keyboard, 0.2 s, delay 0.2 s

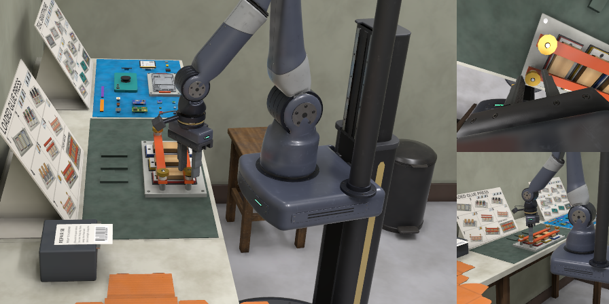R -40 831 1592, 1 100 1, -71 0 71, 36. Base. Camera 900, 3 44 90, 100 -7 0

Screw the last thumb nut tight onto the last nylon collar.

> q25
